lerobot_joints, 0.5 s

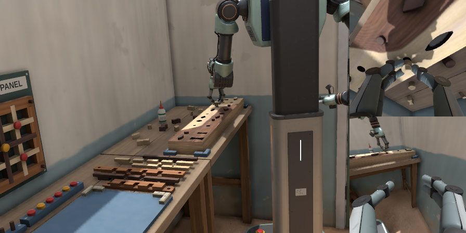R joints -32 24 87 129 -50 -36, 334 -214 75, 65 73 -21, 75 -67 0, 58, tips 0 -38 146, 12 37 147, -12 37 147. L joints 9 6 94 3 -93 -64, 504 278 91, 17 4 -99, -44 90 -4, 13, tips 0 16 145, 12 -16 147, -12 -14 147. Torso joints 863. Base. Camera -1608 460 534, 97 3 -23, 1 -100 -9
{"right_j1.pos": -32.3, "right_j2.pos": 23.7, "right_j3.pos": 87.0, "right_j4.pos": 128.8, "right_j5.pos": -50.4, "right_j6.pos": -35.6, "right_grip.pos": 46, "right_thumb_x.pos": 0.0, "right_thumb_y.pos": -37.9, "right_thumb_z.pos": 145.9, "right_index_x.pos": 11.5, "right_index_y.pos": 37.3, "right_index_z.pos": 146.8, "right_middle_x.pos": -11.5, "right_middle_y.pos": 37.5, "right_middle_z.pos": 146.6, "left_j1.pos": 9.1, "left_j2.pos": 5.5, "left_j3.pos": 93.6, "left_j4.pos": 3.4, "left_j5.pos": -93.0, "left_j6.pos": -63.9, "left_grip.pos": 10, "left_thumb_x.pos": 0.0, "left_thumb_y.pos": 15.5, "left_thumb_z.pos": 145.2, "left_index_x.pos": 11.5, "left_index_y.pos": -15.7, "left_index_z.pos": 146.5, "left_middle_x.pos": -11.5, "left_middle_y.pos": -13.9, "left_middle_z.pos": 146.9, "t1.pos": 862.7, "forward.pos": 0.0, "left.pos": 0.0, "turn_left.pos": 0.0}

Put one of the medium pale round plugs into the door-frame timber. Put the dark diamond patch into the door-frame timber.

{"right_j1.pos": -32.2, "right_j2.pos": 23.6, "right_j3.pos": 87.0, "right_j4.pos": 128.7, "right_j5.pos": -50.3, "right_j6.pos": -35.5, "right_grip.pos": 46, "right_thumb_x.pos": 0.0, "right_thumb_y.pos": -37.5, "right_thumb_z.pos": 145.9, "right_index_x.pos": 11.5, "right_index_y.pos": 37.0, "right_index_z.pos": 146.7, "right_middle_x.pos": -11.5, "right_middle_y.pos": 37.1, "right_middle_z.pos": 146.5, "left_j1.pos": 8.9, "left_j2.pos": 5.4, "left_j3.pos": 92.3, "left_j4.pos": 3.7, "left_j5.pos": -91.9, "left_j6.pos": -63.9, "left_grip.pos": 0, "left_thumb_x.pos": 0.0, "left_thumb_y.pos": 9.6, "left_thumb_z.pos": 143.4, "left_index_x.pos": 11.5, "left_index_y.pos": -11.7, "left_index_z.pos": 145.2, "left_middle_x.pos": -11.5, "left_middle_y.pos": -8.0, "left_middle_z.pos": 144.9, "t1.pos": 862.7, "forward.pos": 0.0, "left.pos": 0.0, "turn_left.pos": 0.0}
